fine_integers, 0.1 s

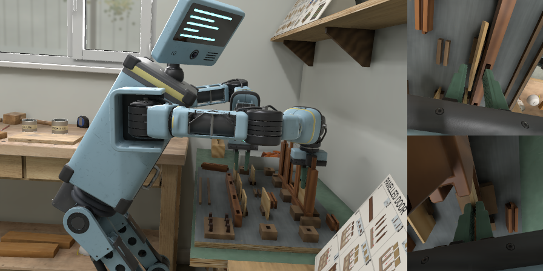R 591 -91 125, 0 0 -100, 100 1 0, 5. L 386 63 131, 1 1 -100, -100 -1 -1, 26. Base. Camera 226 -1318 504, 1 98 -18, 100 0 6
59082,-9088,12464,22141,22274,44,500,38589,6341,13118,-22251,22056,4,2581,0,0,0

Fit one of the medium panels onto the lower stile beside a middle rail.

59071,-9107,11980,22156,22283,-47,0,38396,6097,11318,-22266,22097,-15,2580,-11,-2,0
